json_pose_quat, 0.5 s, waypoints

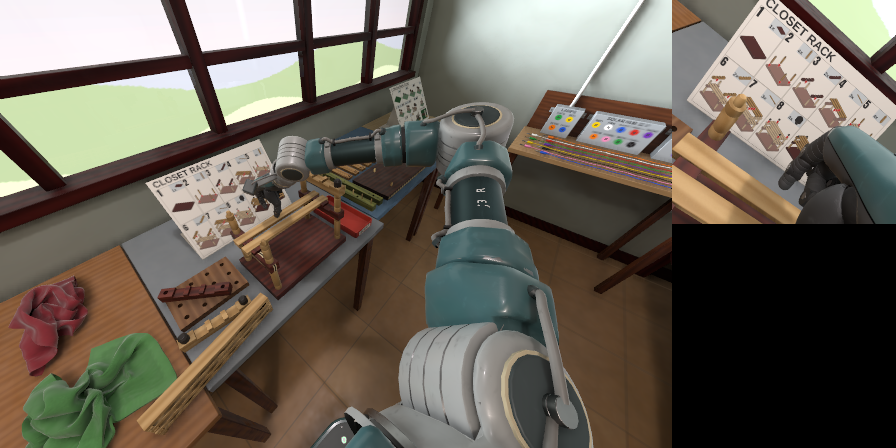R 602 -254 247, 6 2 -100, 99 13 6, 21, tips 15 22 124, 15 72 125, 7 43 74, -10 40 66, -22 39 60. Base. Camera 114 -60 670, 53 -48 -70, -67 -74 0
{"arm": {"position": [0.602, -0.254, 0.247], "rotation": [0.016, 0.659, 0.752, 0.026], "gripper": 0.021, "thumb": [0.015, 0.022, 0.124], "index": [0.015, 0.072, 0.125], "middle": [0.007, 0.043, 0.074], "ring": [-0.010, 0.040, 0.066], "little": [-0.022, 0.039, 0.060]}, "base": [0.000, 0.000, 0.000]}

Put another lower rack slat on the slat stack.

{"arm": {"position": [0.604, -0.310, 0.202], "rotation": [0.022, 0.667, 0.744, 0.026], "thumb": [0.015, 0.021, 0.124], "index": [0.015, 0.073, 0.126], "middle": [0.006, 0.043, 0.073], "little": [-0.021, 0.039, 0.060]}}
